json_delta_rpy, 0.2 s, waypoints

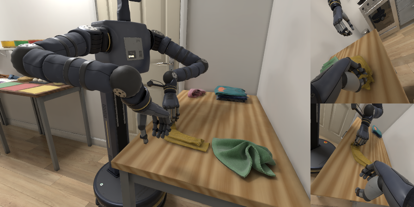R 506 -298 898, -1 0 -100, -8 100 0, 34, tips 15 22 124, 21 71 125, 4 72 125, -13 72 122, -28 74 109. L 381 -53 825, 4 -5 -100, -61 79 -7, 0, tips 17 -43 122, 25 -57 126, 4 -55 124, -12 -51 122, -28 -52 109. Base. Camera 839 -647 1172, -63 71 -32, 75 66 -2

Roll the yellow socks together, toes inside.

{"right": {"position": {"x": 0.1, "y": -0.2, "z": -0.5}, "thumb": {"thumb_x": 0.1, "thumb_y": -0.4, "thumb_z": 0.1}, "index": {"index_x": 0.0, "index_y": -0.1, "index_z": 0.0}, "middle": {"middle_x": 0.0, "middle_y": 0.1, "middle_z": 0.0}, "ring": {"ring_x": 0.0, "ring_y": 0.1, "ring_z": 0.0}, "little": {"little_x": 0.1, "little_y": 0.2, "little_z": 0.0}}, "left": {"position": {"x": -2.4, "y": 13.6, "z": -0.5}, "rotation": {"roll": 0.0, "pitch": 0.0, "yaw": -2.0}, "thumb": {"thumb_x": 2.2, "thumb_y": -26.1, "thumb_z": -13.8}, "index": {"index_x": -4.6, "index_y": 19.0, "index_z": -8.3}, "middle": {"middle_x": 0.7, "middle_y": 6.3, "middle_z": -3.3}, "ring": {"ring_x": 0.0, "ring_y": 0.1, "ring_z": 0.0}, "little": {"little_x": 0.1, "little_y": -0.4, "little_z": 0.0}}}
